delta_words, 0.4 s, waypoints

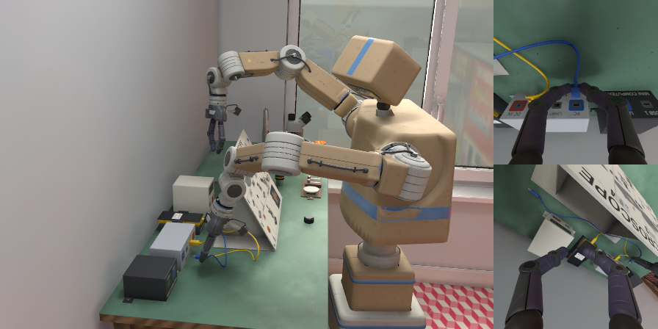R -96 543 1732, -4 99 -11, 45 -9 -89, 23, tips 0 -20 146, 0 19 147. L -111 742 1357, -34 94 7, -14 2 -99, 8, tips 0 13 145, 0 -12 146. Base. Camera 785, 0 33 95, 100 -1 0

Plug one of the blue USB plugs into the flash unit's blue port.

R right 0t500501499i500500500 L left 8 down 1 away 1 close 8t500467479i500548462
